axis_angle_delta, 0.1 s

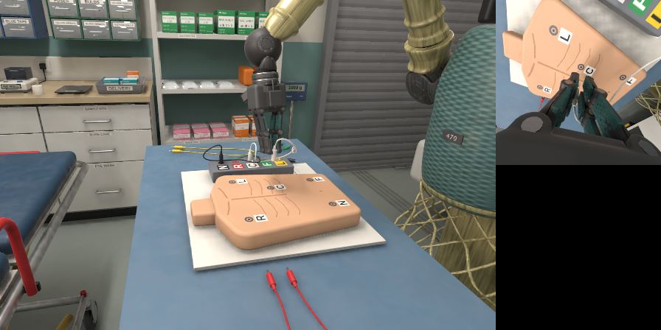R 706 -80 167, -3 27 -96, -100 -6 1, 11. Base. Camera 1009 590 435, -32 -86 -40, -94 33 3

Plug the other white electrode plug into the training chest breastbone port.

position: -0.5 1.1 -2.8; rotation: 0.75 -0.55 -0.37 0.6; gripper: 0.0
